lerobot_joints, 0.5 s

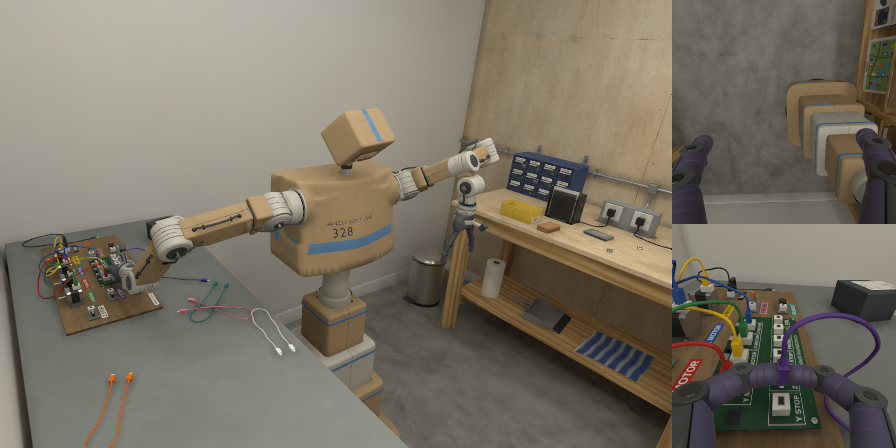R joints -36 86 -87 76 -41 11 -7, -402 -626 65, -96 7 -28, 6 100 3, 4, tips 0 -12 130, 0 9 130. L joints 131 40 -104 124 -84 32 -98, 313 262 195, 0 0 -100, 0 -100 0, 126, tips 0 75 146, 0 -74 147. Torso joints 533. Base. Camera 1081 -882 814, -72 58 -38, 60 79 6
{"right_j1.pos": -36.3, "right_j2.pos": 86.3, "right_j3.pos": -86.7, "right_j4.pos": 76.3, "right_j5.pos": -40.8, "right_j6.pos": 11.4, "right_j7.pos": -7.3, "right_grip.pos": 3, "right_thumb_x.pos": 0.0, "right_thumb_y.pos": -11.8, "right_thumb_z.pos": 129.6, "right_index_x.pos": 0.0, "right_index_y.pos": 9.2, "right_index_z.pos": 130.3, "left_j1.pos": 130.6, "left_j2.pos": 40.5, "left_j3.pos": -103.9, "left_j4.pos": 124.0, "left_j5.pos": -83.8, "left_j6.pos": 31.7, "left_j7.pos": -98.3, "left_grip.pos": 100, "left_thumb_x.pos": 0.0, "left_thumb_y.pos": 74.6, "left_thumb_z.pos": 146.0, "left_index_x.pos": 0.0, "left_index_y.pos": -74.0, "left_index_z.pos": 146.6, "t1.pos": 532.8, "forward.pos": 0.0, "left.pos": 0.0, "turn_left.pos": 0.0}

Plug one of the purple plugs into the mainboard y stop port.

{"right_j1.pos": -35.9, "right_j2.pos": 85.8, "right_j3.pos": -86.1, "right_j4.pos": 77.9, "right_j5.pos": -39.8, "right_j6.pos": 7.5, "right_j7.pos": -5.3, "right_grip.pos": 0, "right_thumb_x.pos": 0.0, "right_thumb_y.pos": 3.2, "right_thumb_z.pos": 120.3, "right_index_x.pos": 0.0, "right_index_y.pos": -15.8, "right_index_z.pos": 109.3, "left_j1.pos": 130.6, "left_j2.pos": 40.5, "left_j3.pos": -103.9, "left_j4.pos": 124.0, "left_j5.pos": -83.8, "left_j6.pos": 31.7, "left_j7.pos": -98.3, "left_grip.pos": 100, "left_thumb_x.pos": 0.0, "left_thumb_y.pos": 74.6, "left_thumb_z.pos": 146.0, "left_index_x.pos": 0.0, "left_index_y.pos": -74.0, "left_index_z.pos": 146.6, "t1.pos": 532.8, "forward.pos": 0.1, "left.pos": -0.2, "turn_left.pos": 0.0}
